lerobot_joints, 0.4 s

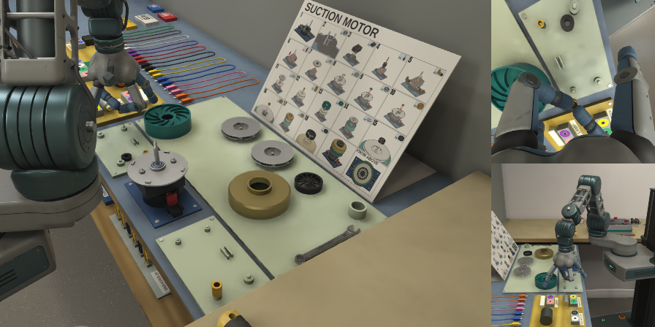R joints 39 -86 26 104 0 49 -53, 453 184 849, 0 0 -100, -18 98 0, 6, tips 0 -13 127, 106 0 152, 0 13 128, -102 0 154. Torso joints 539. Base. Camera 22 -642 1349, 58 57 -58, 71 -71 1
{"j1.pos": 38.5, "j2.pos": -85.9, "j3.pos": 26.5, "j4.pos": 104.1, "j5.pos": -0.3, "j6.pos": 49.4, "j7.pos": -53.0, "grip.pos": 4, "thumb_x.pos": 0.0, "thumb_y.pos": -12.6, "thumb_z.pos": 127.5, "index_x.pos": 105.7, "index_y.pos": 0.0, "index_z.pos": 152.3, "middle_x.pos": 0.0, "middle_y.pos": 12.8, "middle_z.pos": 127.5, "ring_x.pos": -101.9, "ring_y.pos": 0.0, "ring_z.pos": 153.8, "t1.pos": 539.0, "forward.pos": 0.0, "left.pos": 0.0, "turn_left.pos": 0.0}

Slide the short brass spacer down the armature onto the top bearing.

{"j1.pos": 41.5, "j2.pos": -87.0, "j3.pos": 20.4, "j4.pos": 107.5, "j5.pos": -0.3, "j6.pos": 52.1, "j7.pos": -54.2, "grip.pos": 0, "thumb_x.pos": 0.0, "thumb_y.pos": -9.5, "thumb_z.pos": 124.6, "index_x.pos": 105.5, "index_y.pos": 0.0, "index_z.pos": 151.9, "middle_x.pos": 0.0, "middle_y.pos": 7.4, "middle_z.pos": 123.0, "ring_x.pos": -96.9, "ring_y.pos": 0.0, "ring_z.pos": 156.3, "t1.pos": 539.0, "forward.pos": -0.1, "left.pos": 0.0, "turn_left.pos": 0.0}
